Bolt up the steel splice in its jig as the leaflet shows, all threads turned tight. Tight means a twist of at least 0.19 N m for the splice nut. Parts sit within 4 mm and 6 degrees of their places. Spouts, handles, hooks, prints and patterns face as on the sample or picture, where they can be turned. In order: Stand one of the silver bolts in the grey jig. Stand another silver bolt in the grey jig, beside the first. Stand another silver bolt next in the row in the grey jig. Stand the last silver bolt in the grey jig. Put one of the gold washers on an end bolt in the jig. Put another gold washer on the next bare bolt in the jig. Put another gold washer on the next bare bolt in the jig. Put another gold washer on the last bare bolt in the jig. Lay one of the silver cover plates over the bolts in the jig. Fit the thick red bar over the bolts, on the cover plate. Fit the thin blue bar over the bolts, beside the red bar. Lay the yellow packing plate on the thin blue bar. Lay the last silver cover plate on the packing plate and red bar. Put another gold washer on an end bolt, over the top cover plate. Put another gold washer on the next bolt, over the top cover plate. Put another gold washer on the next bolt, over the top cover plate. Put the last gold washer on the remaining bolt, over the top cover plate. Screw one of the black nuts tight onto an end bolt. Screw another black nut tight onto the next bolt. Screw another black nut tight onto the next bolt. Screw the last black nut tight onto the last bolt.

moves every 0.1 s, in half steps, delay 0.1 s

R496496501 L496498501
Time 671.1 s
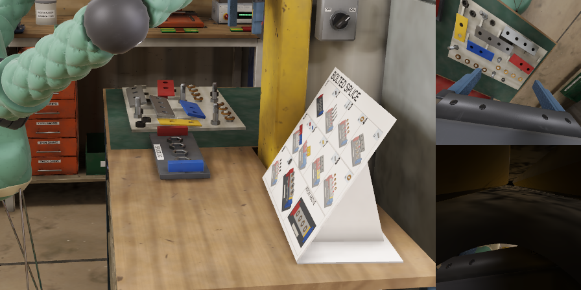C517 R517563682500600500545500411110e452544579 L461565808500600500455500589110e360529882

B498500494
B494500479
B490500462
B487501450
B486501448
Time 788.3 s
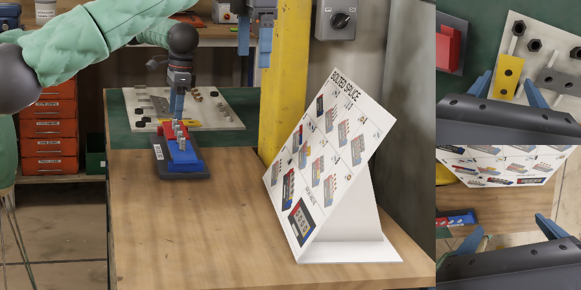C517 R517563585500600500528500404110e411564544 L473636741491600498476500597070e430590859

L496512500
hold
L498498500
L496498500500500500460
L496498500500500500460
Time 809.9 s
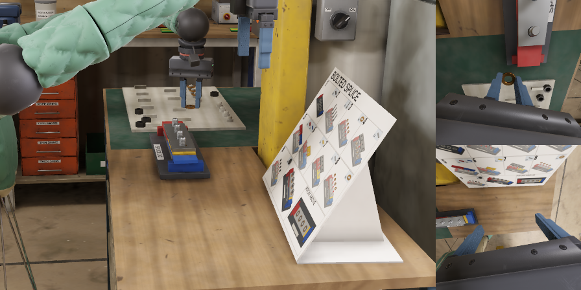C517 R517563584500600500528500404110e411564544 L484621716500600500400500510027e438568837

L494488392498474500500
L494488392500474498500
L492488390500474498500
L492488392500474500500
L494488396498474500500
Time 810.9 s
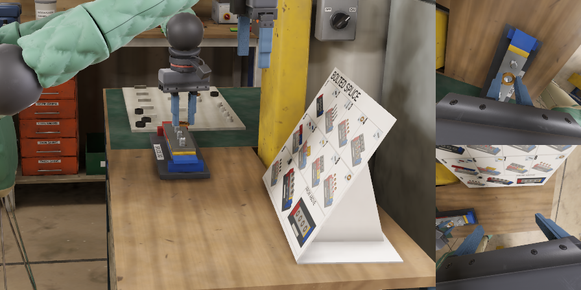C517 R517563584500600500528500404110e411564544 L482617660500600500407500463027e450559784

L498510486
hold
hold
hold
hold
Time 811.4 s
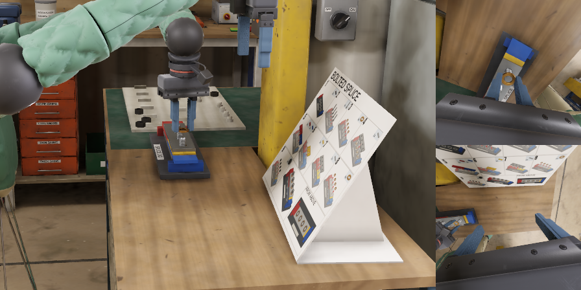C517 R517563585500600500528500404110e412563544 L482619656500600500408500460027e450560779

hold
L498508502
L498520502
L498528502
L496528500
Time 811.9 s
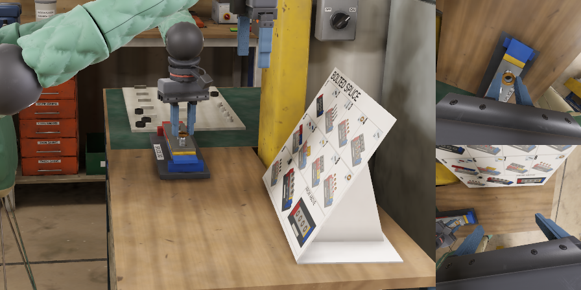C517 R517563584500600500528500404110e411563544 L482623656500600500408500460027e451561779

L496524500
L498518502
L498510502
hold
hold
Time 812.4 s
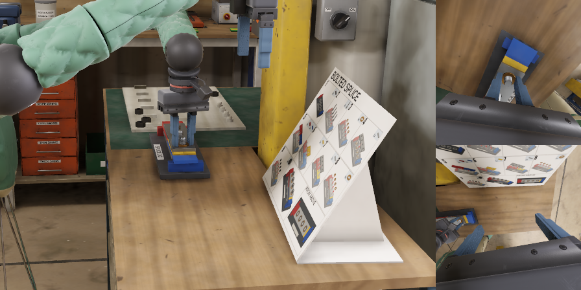C517 R517563585500600500528500404110e411563544 L482628656500600500408500460027e452564779

hold
L498498502500500500516
hold
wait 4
L496482504
L496458510e494482496
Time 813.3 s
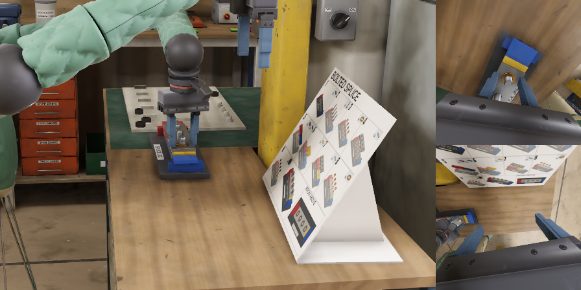C517 R517563584500600500528500404110e411563544 L482628656500600500408500460043e452564779

L497448536500502500503e492478520
L497460574
L500480602500502500500
L500492612500502500500
L498498612500504500500
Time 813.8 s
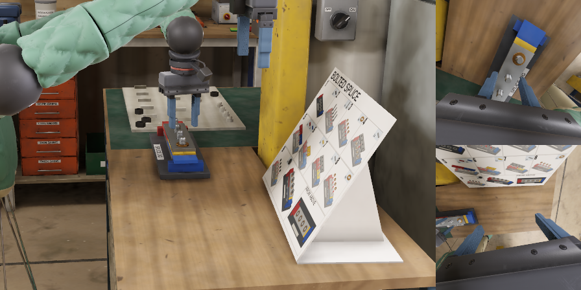C517 R517563585500600500528500404110e412563544 L482620670500600500408500461046e449559793

L498498612
L498498610500504500500
L498500612
L498500616502502500500
L498498612502504500500e469510583
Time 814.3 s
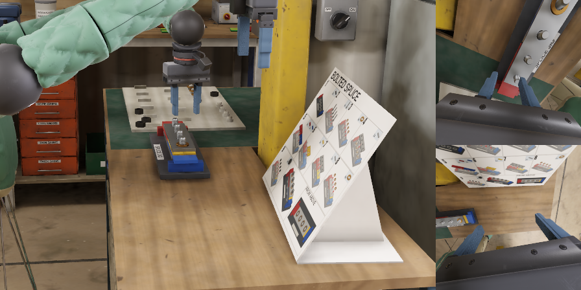C517 R517563584500600500528500404110e411564544 L482620699500600499407500464046e443561820

L500498614e466512585
L500500612500502500500e463516583
L498500610500502502500e461520581
L498500610500504502500e459520577
L498500610500504500500
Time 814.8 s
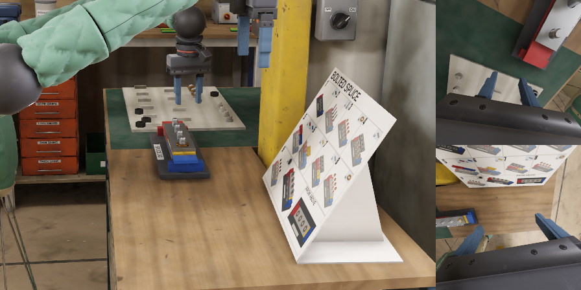C517 R517563585500600500528500404110e411564544 L483621729500600500406500467046e432563845

L498498612
L498498614502502500500
L500500610502504500500
L500500610e449522563
L498500614500502500500e443520563
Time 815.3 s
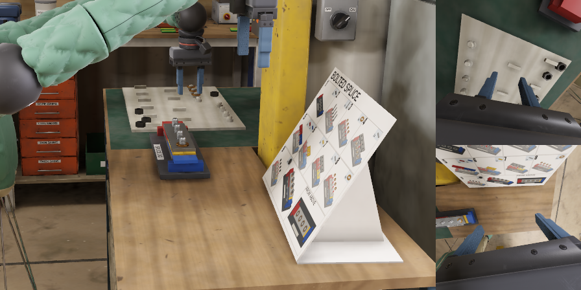C517 R517563585500600500528500404110e411564544 L483621758500600500405500470046e417568867

L498498614500504500500e443520559
L498500614e445522553
L500500612500502500500e445520549
L500500612500502500500
L498500612502504500500
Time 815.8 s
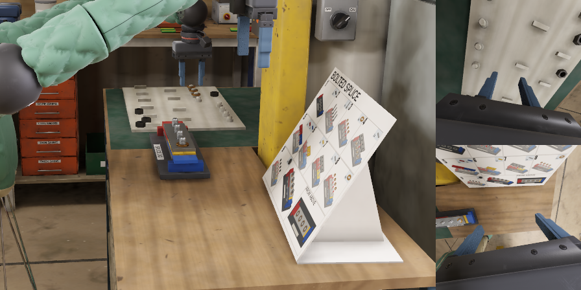C517 R517563585500600500528500404110e411564544 L483622788500600499404500472046e400573884

L498500610502504500500
L498498610e451520535
L498498614500502500500e449516533
L498500612500504500500e452518529
L500502610e456518525
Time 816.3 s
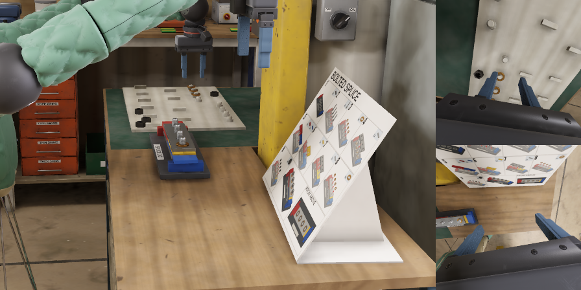C517 R517563585500600500528500404110e411564544 L483622817500600500403500475046e383578895

L500508588500502500500e470514517
L499516558
L498516528
L498508512
hold
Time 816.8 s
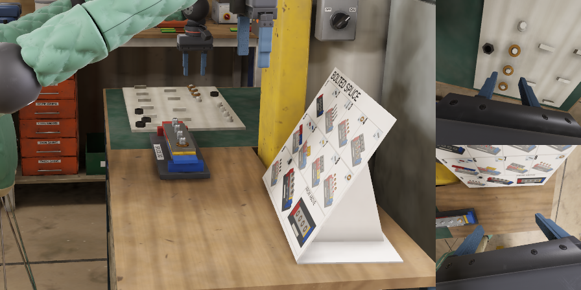C517 R517563585500600500528500404110e411564544 L484626837500600499403500477046e374581900

hold
hold
L496516500
L496536500
L496550500
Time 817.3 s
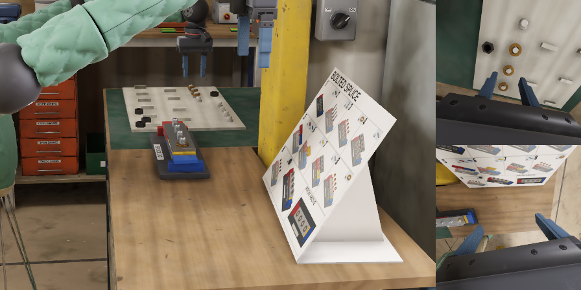C517 R517563584500600500528500404110e411564544 L483628837500600500403500476046e374582900

L498548502
L498536502
L498522500
hold
hold
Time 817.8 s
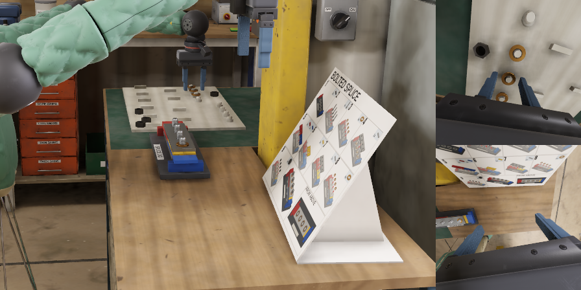C517 R517563585500600500528500404110e411564544 L483638837500600500403500476046e374587901

L496498502500500500460
L496498502500500500460
L498498502500500498460
L498498502500500498490
L498498502500500500490
